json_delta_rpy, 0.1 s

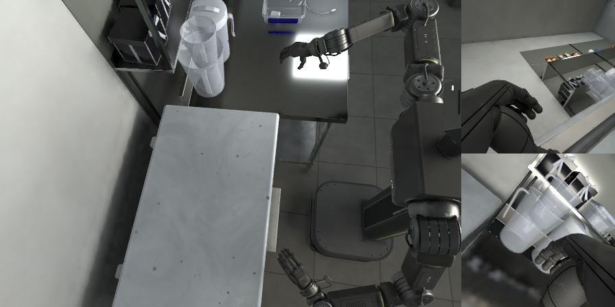R 464 -406 1098, 26 -4 -96, 95 -17 26, 59, tips 12 3 104, 18 75 105, 3 75 105, -10 76 102, -24 78 91. L 415 293 929, 67 -66 -34, -24 24 -94, 50, tips 13 -8 104, 18 -70 105, 4 -71 106, -10 -71 102, -22 -68 93. Camera 494 359 2041, 15 -36 -92, -98 -14 -10

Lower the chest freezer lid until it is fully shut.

{"right": {"position": {"x": 0.1, "y": 0.0, "z": 0.0}}, "left": {"position": {"x": -5.0, "y": 3.7, "z": 2.3}}}
